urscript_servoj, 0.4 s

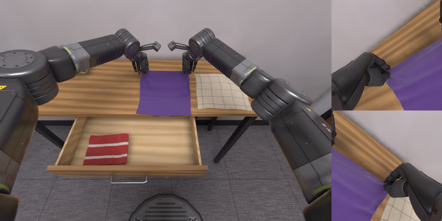R joints 77 14 -67 54 50 -66 37, 683 -93 916, -6 7 -100, 100 4 -6, 0, tips 13 48 122, 17 57 126, 4 55 125, -13 49 121, -27 52 110. L joints 92 17 -102 56 76 -51 46, 682 103 914, -6 -7 -100, -100 4 6, 0, tips 16 -52 121, 24 -58 126, 3 -52 124, -13 -49 121, -28 -51 110. Torso joints 295. Base. Head 0 50. Camera 91 0 1378, 61 0 -79, 0 -100 0
servoj([1.3371, 0.2526, -1.1733, 0.9505, 0.8808, -1.1505, 0.6534]) # right
rq_move(255) # right
set_thumb([0.013, 0.048, 0.122]) # right
set_index([0.017, 0.057, 0.126]) # right
set_middle([0.004, 0.055, 0.125]) # right
set_ring([-0.013, 0.049, 0.121]) # right
set_little([-0.027, 0.052, 0.110]) # right
servoj([1.5980, 0.3051, -1.7732, 0.9721, 1.3194, -0.8978, 0.8017]) # left
rq_move(255) # left
set_thumb([0.016, -0.052, 0.121]) # left
set_index([0.024, -0.058, 0.126]) # left
set_middle([0.003, -0.052, 0.124]) # left
set_ring([-0.013, -0.049, 0.121]) # left
set_little([-0.028, -0.051, 0.110]) # left
set_torso([0.295])
set_base([0.000, 0.000, 0.0000])
set_head([0.0002, 0.8720])

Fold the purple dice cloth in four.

servoj([1.3018, 0.3831, -1.1776, 1.2799, 0.7795, -1.2211, 0.8388]) # right
set_thumb([0.019, 0.071, 0.110]) # right
set_index([0.019, 0.038, 0.119]) # right
set_middle([0.005, 0.047, 0.121]) # right
servoj([1.6602, 0.4347, -1.8106, 1.2871, 1.1285, -0.9058, 1.0617]) # left
set_thumb([0.019, -0.070, 0.110]) # left
set_index([0.019, -0.039, 0.118]) # left
set_middle([0.004, -0.047, 0.121]) # left
set_base([0.000, 0.000, -0.0002])
